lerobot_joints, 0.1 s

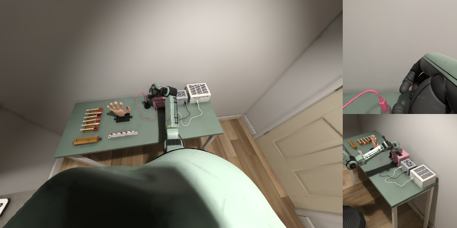R joints -28 26 84 35 -65 18, 601 469 162, -28 65 -71, 91 41 0, 11, tips 22 35 129, 23 78 131, 8 52 89, -13 49 80. Torso joints 646. Base. Head 25 56. Camera 94 30 834, 51 24 -83, 43 -90 0
{"j1.pos": -28.2, "j2.pos": 25.7, "j3.pos": 84.0, "j4.pos": 34.8, "j5.pos": -65.3, "j6.pos": 18.3, "grip.pos": 9, "thumb_x.pos": 21.8, "thumb_y.pos": 35.2, "thumb_z.pos": 128.8, "index_x.pos": 23.3, "index_y.pos": 77.9, "index_z.pos": 130.9, "middle_x.pos": 7.9, "middle_y.pos": 52.3, "middle_z.pos": 88.9, "ring_x.pos": -13.5, "ring_y.pos": 48.6, "ring_z.pos": 79.5, "t1.pos": 645.9, "forward.pos": 0.0, "left.pos": 0.0, "turn_left.pos": 0.0, "pan.pos": 25.4, "tilt.pos": 56.0}

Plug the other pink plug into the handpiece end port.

{"j1.pos": -27.6, "j2.pos": 25.9, "j3.pos": 84.6, "j4.pos": 35.1, "j5.pos": -66.4, "j6.pos": 18.2, "grip.pos": 9, "thumb_x.pos": 21.9, "thumb_y.pos": 35.3, "thumb_z.pos": 128.8, "index_x.pos": 23.5, "index_y.pos": 78.3, "index_z.pos": 130.9, "middle_x.pos": 7.9, "middle_y.pos": 52.4, "middle_z.pos": 89.1, "ring_x.pos": -13.5, "ring_y.pos": 48.6, "ring_z.pos": 79.8, "t1.pos": 645.9, "forward.pos": 0.0, "left.pos": 0.0, "turn_left.pos": 0.0, "pan.pos": 25.3, "tilt.pos": 56.0}
